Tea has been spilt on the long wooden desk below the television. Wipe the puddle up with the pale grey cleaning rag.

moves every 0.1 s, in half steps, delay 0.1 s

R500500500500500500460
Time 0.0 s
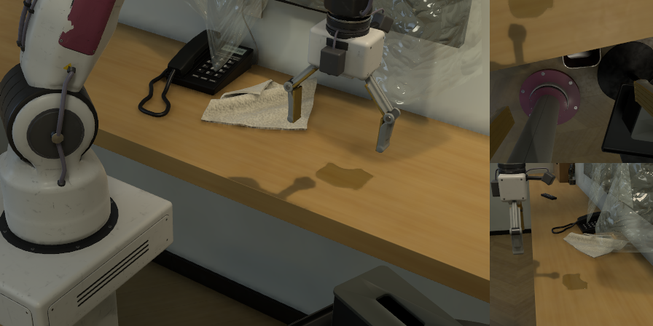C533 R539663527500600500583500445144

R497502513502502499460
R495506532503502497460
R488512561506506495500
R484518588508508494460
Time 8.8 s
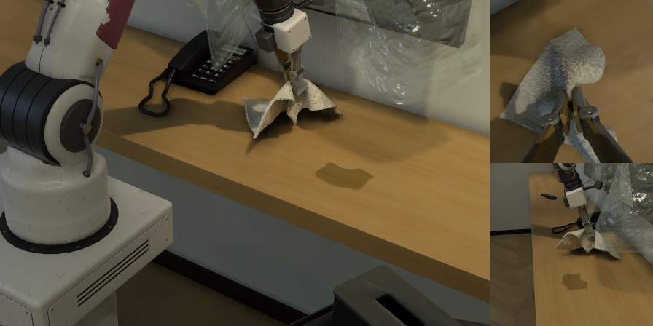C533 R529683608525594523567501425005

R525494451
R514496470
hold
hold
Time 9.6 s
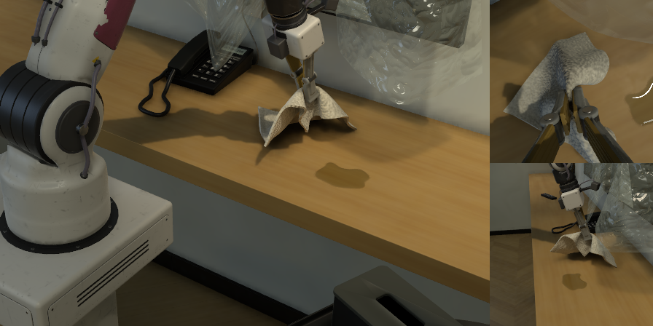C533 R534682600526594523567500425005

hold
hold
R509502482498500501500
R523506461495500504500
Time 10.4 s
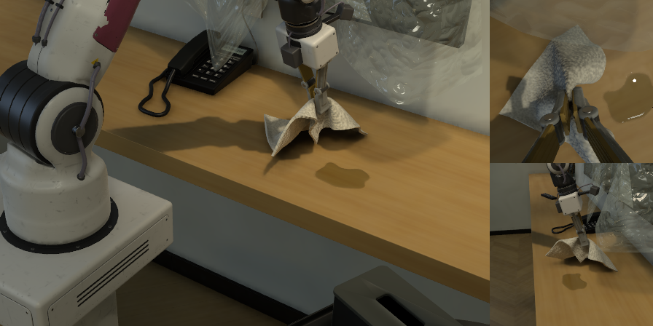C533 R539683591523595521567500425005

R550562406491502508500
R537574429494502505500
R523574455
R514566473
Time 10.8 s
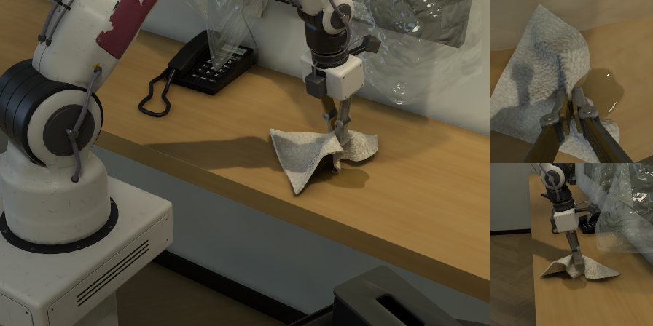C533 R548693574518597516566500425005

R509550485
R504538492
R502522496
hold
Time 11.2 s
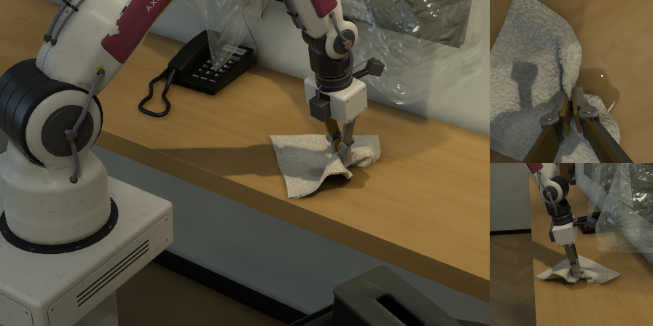C533 R549702572518597516566500425005

hold
hold
R496502495498498501500
R488504489497498503500
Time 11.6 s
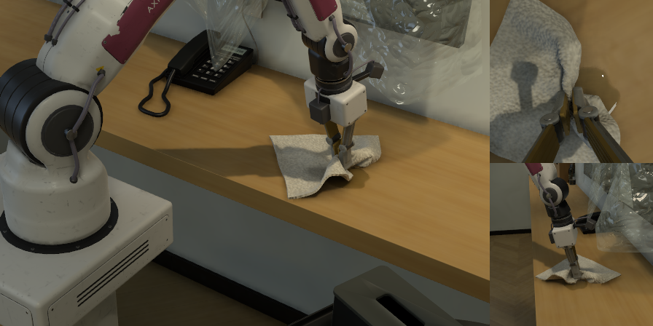C533 R549702572518597516566500425005

R485504476
R487504459497500505500
R500504449
R520504445
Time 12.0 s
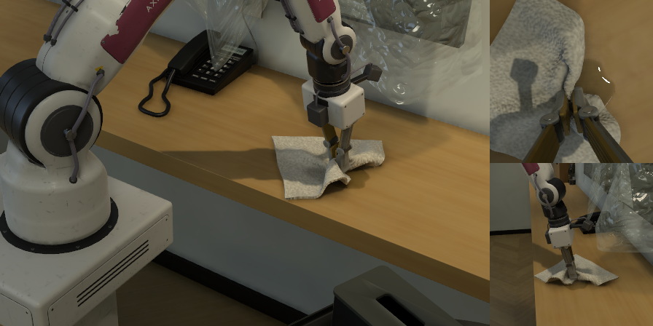C533 R548702569517597515567500425005

R539504456500500500500
R554504474502502496500
R558504499503500495500
R553504524504500492500
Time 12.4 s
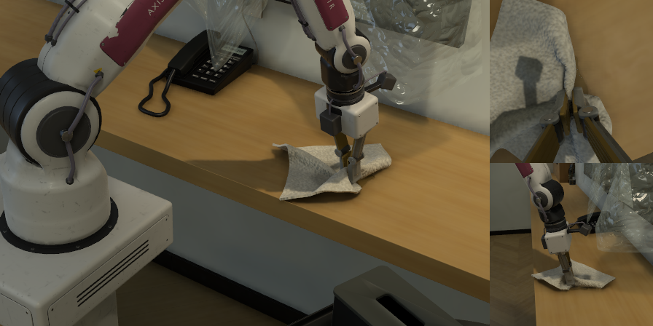C533 R553703561516597516566501425005

R537504545504500492500
R511504558
R484504559
R463502553500500500500
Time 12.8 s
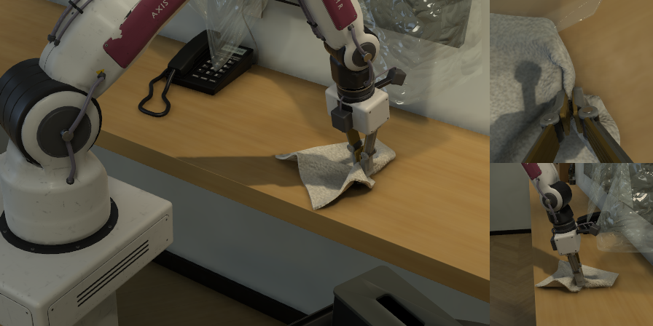C533 R559703568520597517566500425004

R446504538500500503500
R437504520497500505500
R432506499495500507500
R435506473495500509500
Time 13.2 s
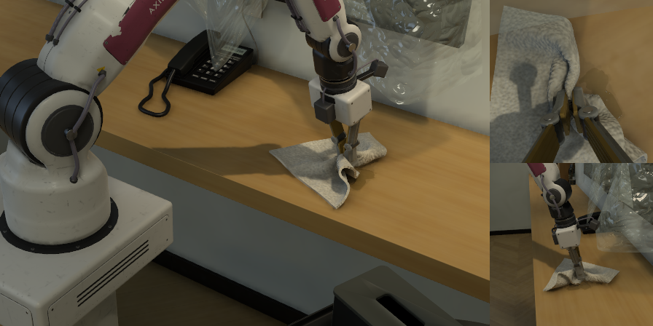C533 R551703574519597516566499425004

R447504450493500511500
R469504430
R497504420493500508500
R527504419495500504500
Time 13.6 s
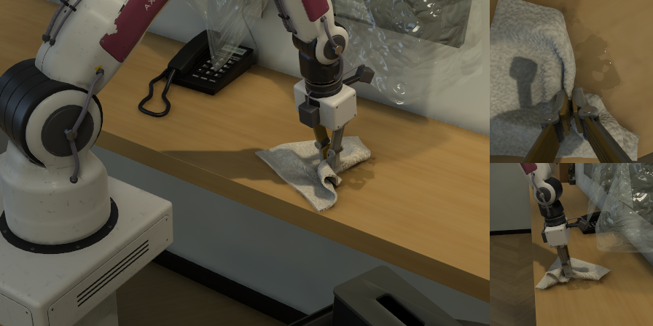C533 R543703566515598514566500425005

R553504429498500501500
R576504444502500496500
R590504471505500493500
R597504502507500489500
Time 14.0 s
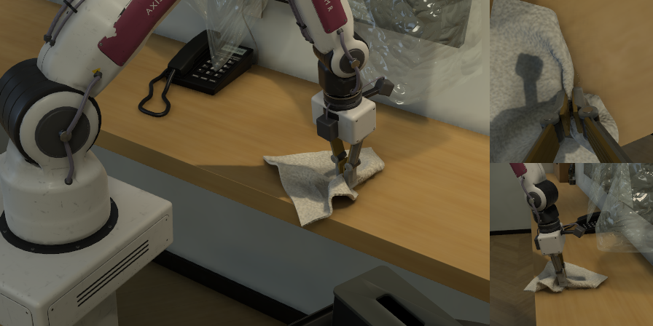C533 R552703555514598514567501425005

R589504536508502488500
R570504567508502488500
R539502589507500489500
R502500601507500492500
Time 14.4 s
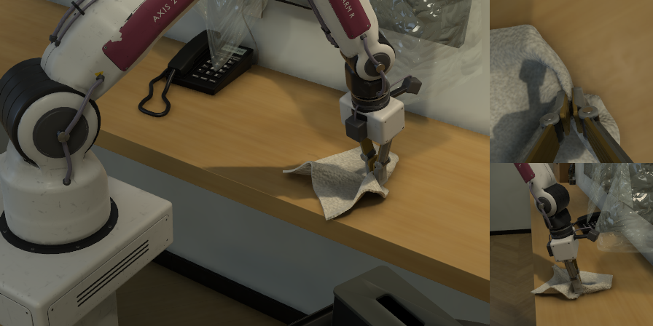C533 R564703559519597517566500425004

R470502599
R441502589502500499500
R419504568498500504500
R402504544495500507500
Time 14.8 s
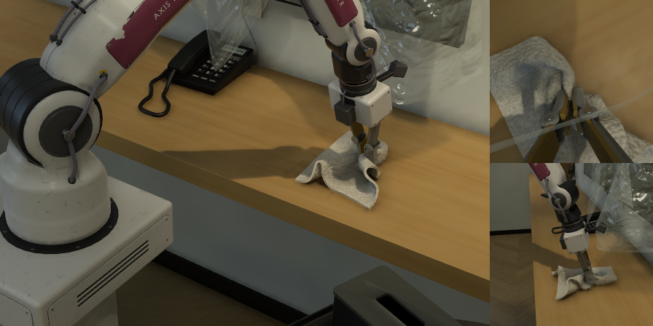C533 R562703574522596519566500425004

R396506512493500511500
R401506477492500512500
R421504443492500512500
R450504417492500512500
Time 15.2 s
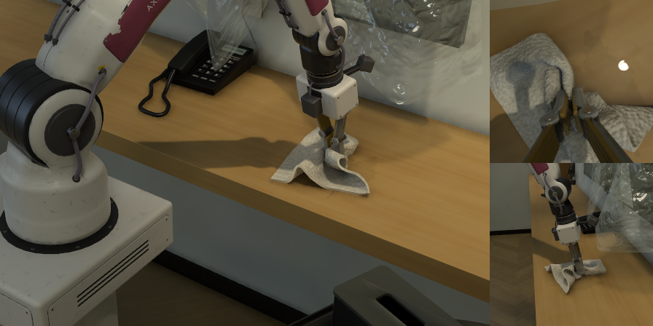C533 R545703577519597516566500425004

R486502403492500509500
R524504403
R554504417497500503500
R581504442500500497500
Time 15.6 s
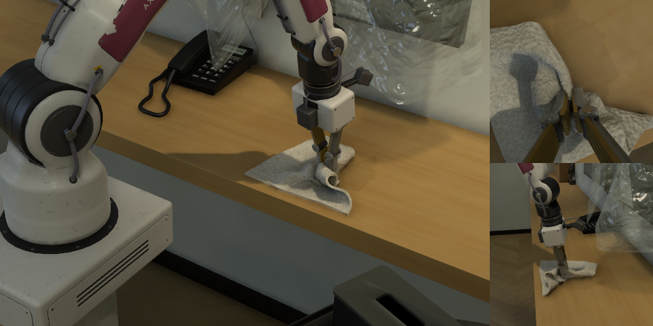C533 R543703563514598513566500425005

R591504475505500493500
R589504518507500489500
R563504552507500489500
R522504575
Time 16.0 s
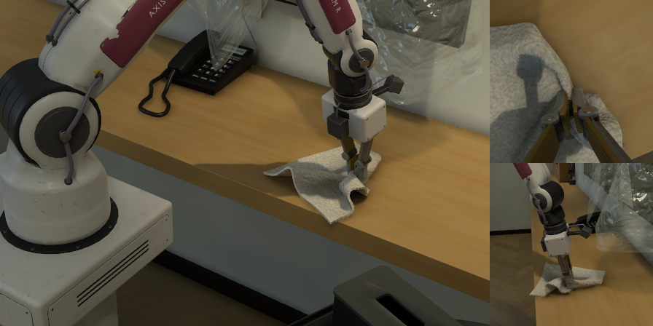C533 R555703559516598515567501425004

R482504574
R452504552500500500500
R442504521498500504500
R452504495
